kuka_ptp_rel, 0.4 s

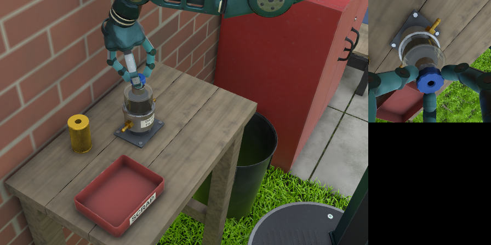R joints 8 51 43 -7 -69 -164, 633 -81 998, -24 10 -97, -89 38 26, 35, tips 0 -25 152, 22 13 152, -22 13 152. Torso joints 812. Camera 578 771 1676, -6 -72 -70, -100 3 5

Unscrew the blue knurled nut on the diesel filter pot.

PTP_REL {A1 -0.49, A2 0.86, A3 -1.82, A4 -15.49, A5 -12.32, A6 49.33}
GRIP(40.5)
SET_thumb({thumb_x 0.0, thumb_y -1.9, thumb_z 0.6})
SET_index({index_x 2.4, index_y 0.8, index_z 1.0})
SET_middle({middle_x -2.8, middle_y 1.5, middle_z 0.7})
